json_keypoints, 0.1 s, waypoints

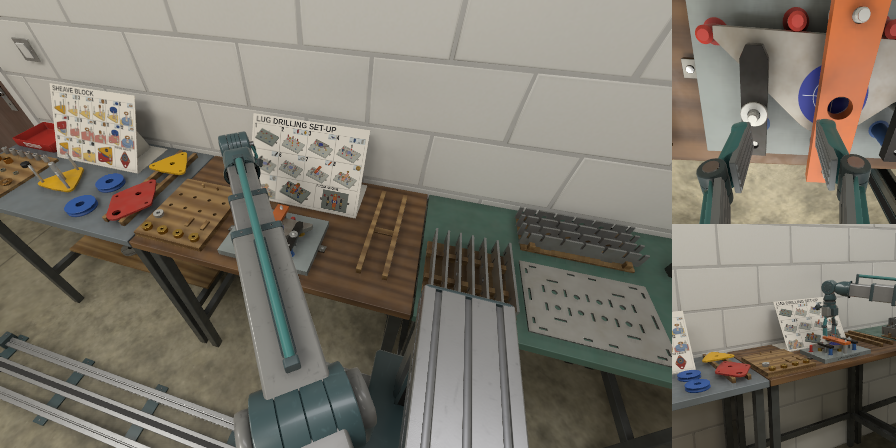R 421 -494 126, 0 -1 -100, -99 -11 1, 48. Base. Camera -21 93 786, 20 -67 -72, -96 -29 0
{"arm": {"points": [421.7, -493.2, 246.3, 454.9, -490.4, 126.2, 387.6, -497.8, 126.5]}, "base": [0.0, 0.0, 0.000]}

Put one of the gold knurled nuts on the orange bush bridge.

{"arm": {"points": [513.2, -475.8, 240.4, 545.1, -465.5, 120.3, 480.6, -486.1, 120.5]}, "base": [0.3, -0.3, 0.000]}
